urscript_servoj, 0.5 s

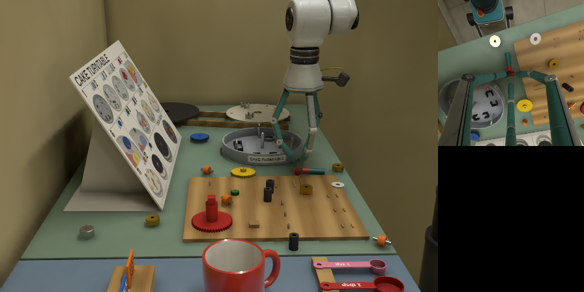R joints 113 -4 -128 113 99 -46 54, 414 127 50, 0 0 -100, 61 79 0, 26, tips 0 -20 199, 16 10 199, -17 10 199. Torso joints 410. Base. Camera 442 1190 459, 13 -93 -35, -99 -14 -1
servoj([1.9674, -0.0720, -2.2366, 1.9709, 1.7204, -0.8088, 0.9372])
rq_move(217)
set_thumb([0.000, -0.020, 0.199])
set_index([0.016, 0.010, 0.199])
set_middle([-0.017, 0.010, 0.199])
set_torso([0.410])
set_base([0.000, 0.000, 0.0000])

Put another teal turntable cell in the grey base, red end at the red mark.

servoj([1.9484, -0.0767, -2.2365, 2.0400, 1.6256, -0.8066, 0.4133])
rq_move(216)
set_index([0.017, 0.010, 0.199])
set_base([0.000, 0.000, 0.0001])
